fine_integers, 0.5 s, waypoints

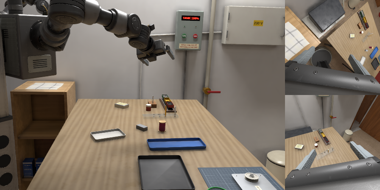R 362 -595 308, 86 12 -50, 29 -91 29, 110. L 374 122 354, 26 -35 -90, -21 -93 31, 110. Base. Camera -658 -1278 451, 77 58 -24, 61 -79 3
36226,-59542,30812,25575,6264,15177,11000,37416,12214,35356,27599,-2311,4142,11000,0,0,0

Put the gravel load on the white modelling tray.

42450,-56772,26856,26290,7104,15239,7457,37424,12208,35353,27598,-2311,4142,11000,0,0,5
